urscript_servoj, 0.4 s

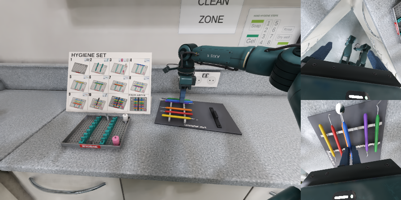R joints 122 43 -121 70 -66 90 140, 548 -339 953, 1 0 -100, 87 -49 1, 9. L joints 154 60 -116 122 -49 100 -104, 299 245 1045, 1 0 -100, 30 -96 0, 110. Torso joints 262. Base. Head -19 28. Camera 115 -30 1218, 83 -29 -47, -33 -94 0
servoj([2.1210, 0.7487, -2.1193, 1.2208, -1.1566, 1.5644, 2.4435]) # right
rq_move(234) # right
servoj([2.6816, 1.0452, -2.0320, 2.1352, -0.8601, 1.7491, -1.8144]) # left
rq_move(0) # left
set_torso([0.262])
set_base([0.000, 0.000, 0.0000])
set_head([-0.3378, 0.4857])

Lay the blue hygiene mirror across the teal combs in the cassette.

servoj([2.1753, 0.6836, -2.1024, 1.3999, -1.1014, 1.5406, 2.6202]) # right
rq_move(255) # right
servoj([2.6832, 1.0445, -2.0308, 2.1320, -0.8581, 1.7520, -1.8157]) # left
set_torso([0.261])
set_base([0.000, 0.000, -0.0002])
